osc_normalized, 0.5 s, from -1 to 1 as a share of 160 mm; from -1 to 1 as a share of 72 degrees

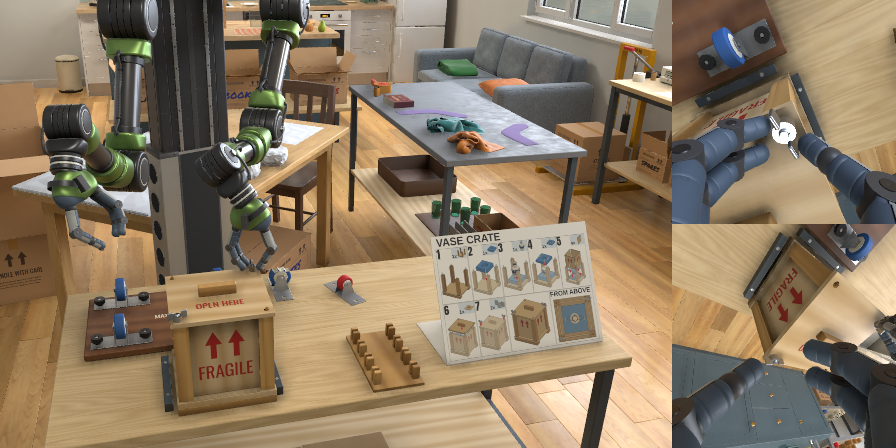R 507 -458 365, 31 38 -87, -38 89 26, 30, tips 0 -24 145, 12 23 146, -12 23 147. L 555 -163 243, 0 0 -100, 76 65 0, 20, tips 0 19 146, 12 -19 147, -12 -18 146. Base. Camera 1796 -828 952, -74 54 -40, 58 82 2

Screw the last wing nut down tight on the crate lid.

[0.000, 0.000, 0.000, 0.000, 0.000, 0.000, 0.52, 0.000, 0.000, 0.000, 0.000, 0.000, 0.000, 0.000, 0.000, 0.000, -0.011, -0.003, 0.002, -0.002, -0.005, -0.249, 0.67, 0.000, 0.000, 0.000, 0.000, 0.000, 0.000, 0.000, 0.000, 0.000, 0.000, 0.000, 0.000]
